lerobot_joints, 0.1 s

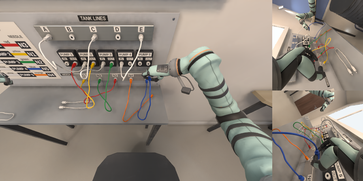R joints 50 38 -17 126 96 -92 9, 447 -57 1080, 40 24 -88, 11 95 30, 4, tips 15 27 91, 15 49 92, 6 38 52. L joints 0 74 53 112 151 -118 -21, 347 443 1146, 46 12 -88, -26 97 0, 12, tips 15 -22 91, 15 -57 92, 5 -36 62. Torso joints 246. Base. Head 0 43. Camera 138 1 1367, 64 0 -77, 0 -100 0
{"right_j1.pos": 50.4, "right_j2.pos": 38.2, "right_j3.pos": -16.5, "right_j4.pos": 126.0, "right_j5.pos": 96.5, "right_j6.pos": -91.7, "right_j7.pos": 8.8, "right_grip.pos": 5, "right_thumb_x.pos": 14.9, "right_thumb_y.pos": 27.0, "right_thumb_z.pos": 90.5, "right_index_x.pos": 15.1, "right_index_y.pos": 48.9, "right_index_z.pos": 92.3, "right_middle_x.pos": 5.6, "right_middle_y.pos": 37.8, "right_middle_z.pos": 52.4, "left_j1.pos": -0.3, "left_j2.pos": 74.1, "left_j3.pos": 52.9, "left_j4.pos": 112.4, "left_j5.pos": 150.6, "left_j6.pos": -117.6, "left_j7.pos": -21.4, "left_grip.pos": 15, "left_thumb_x.pos": 14.7, "left_thumb_y.pos": -21.7, "left_thumb_z.pos": 90.6, "left_index_x.pos": 14.6, "left_index_y.pos": -57.0, "left_index_z.pos": 91.6, "left_middle_x.pos": 5.5, "left_middle_y.pos": -36.3, "left_middle_z.pos": 62.0, "t1.pos": 245.5, "forward.pos": 0.0, "left.pos": 0.0, "turn_left.pos": 0.0, "pan.pos": 0.0, "tilt.pos": 42.9}

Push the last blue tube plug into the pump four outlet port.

{"right_j1.pos": 52.0, "right_j2.pos": 30.0, "right_j3.pos": -20.2, "right_j4.pos": 120.9, "right_j5.pos": 87.8, "right_j6.pos": -88.9, "right_j7.pos": 2.2, "right_grip.pos": 0, "right_thumb_x.pos": 16.1, "right_thumb_y.pos": 40.0, "right_thumb_z.pos": 83.6, "right_index_x.pos": 18.1, "right_index_y.pos": 36.2, "right_index_z.pos": 84.8, "right_middle_x.pos": 5.6, "right_middle_y.pos": 37.3, "right_middle_z.pos": 53.1, "left_j1.pos": -0.3, "left_j2.pos": 74.0, "left_j3.pos": 52.8, "left_j4.pos": 112.5, "left_j5.pos": 150.5, "left_j6.pos": -117.6, "left_j7.pos": -21.5, "left_grip.pos": 16, "left_thumb_x.pos": 14.9, "left_thumb_y.pos": -21.6, "left_thumb_z.pos": 90.6, "left_index_x.pos": 14.4, "left_index_y.pos": -57.6, "left_index_z.pos": 92.2, "left_middle_x.pos": 4.7, "left_middle_y.pos": -37.1, "left_middle_z.pos": 61.4, "t1.pos": 246.5, "forward.pos": 0.0, "left.pos": 0.2, "turn_left.pos": 0.0, "pan.pos": 0.0, "tilt.pos": 42.9}
